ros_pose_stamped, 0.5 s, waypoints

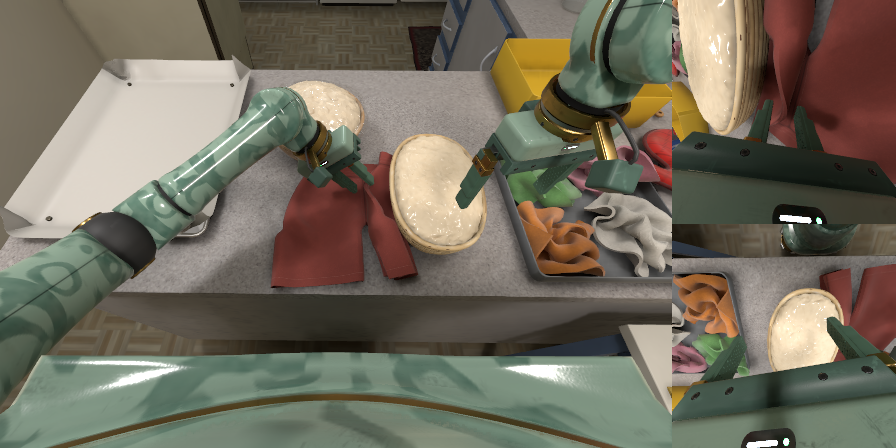R 355 -233 180, 0 0 -100, -21 98 0, 110. L 474 -48 46, -1 -65 -76, 0 76 -65, 30. Base. Head 0 60. Camera 119 0 499, 50 0 -87, 0 -100 0
right_pose: {position: {x: 0.3549, y: -0.2330, z: 0.1800}, orientation: {x: -0.103, y: 0.995, z: 0.001, w: 0.001}}
right_gripper: {position: 0.1100}
left_pose: {position: {x: 0.4741, y: -0.0477, z: 0.0464}, orientation: {x: -0.004, y: -0.939, z: 0.344, w: 0.005}}
left_gripper: {position: 0.0300}
base: {forward: 0.0000, left: 0.0000, turn_left: 0.000}
head: {pan: 0.002, tilt: 1.049}

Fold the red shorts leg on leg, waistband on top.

right_pose: {position: {x: 0.3558, y: -0.2329, z: 0.1802}, orientation: {x: -0.099, y: 0.995, z: 0.005, w: 0.001}}
left_pose: {position: {x: 0.4761, y: -0.0677, z: 0.0284}, orientation: {x: -0.003, y: -0.939, z: 0.344, w: 0.002}}
base: {forward: -0.0007, left: -0.0003, turn_left: 0.000}
